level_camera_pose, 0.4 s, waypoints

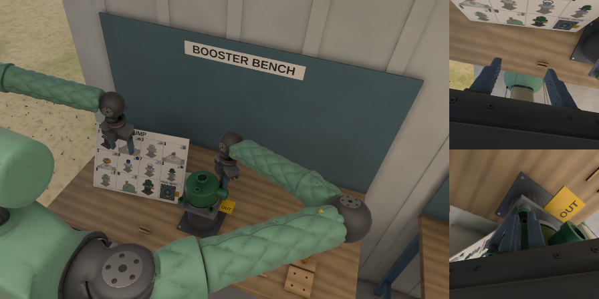R 36 1056 890, -10 99 -4, 47 1 -88, 12. L -353 935 946, 0 100 0, 94 0 -35, 68. Base. Camera 1997, 3 70 71, 100 -4 0
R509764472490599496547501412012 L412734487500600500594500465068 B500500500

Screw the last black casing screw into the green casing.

R509764472490599495461492408000 L412734486
